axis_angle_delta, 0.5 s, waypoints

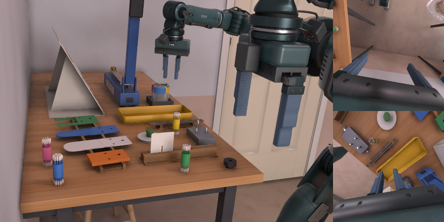R 449 -402 176, -2 -6 -100, 91 -42 0, 26. L 519 279 267, 0 0 -100, 0 100 0, 110. Base. Camera 794 708 438, -28 -91 -32, -96 27 6

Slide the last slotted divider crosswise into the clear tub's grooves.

right position: 5.6 18.7 1.2; rotation: 0.03 -0.04 -1.00 34.8
left position: 0.0 0.0 0.0
base: 0.0 0.0 0.0
